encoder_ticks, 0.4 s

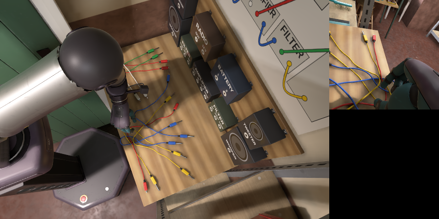R joints 5 64 26 112 108 -63 27, 390 -16 71, 22 -14 -97, -54 -84 0, 11, tips 15 28 125, 15 66 126, 6 43 74, -10 41 66, -21 39 59. Torso joints 840. Base. Camera 404 -233 892, 15 27 -95, 92 -38 4
2100,2777,2343,3327,3276,1329,2355,11,15,28,125,15,66,126,6,43,74,-10,41,66,-21,39,59,840,0,0,2048

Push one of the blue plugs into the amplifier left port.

2104,2780,2368,3340,3298,1331,2316,11,15,28,125,15,66,125,6,44,74,-10,41,65,-21,39,59,840,0,0,2048
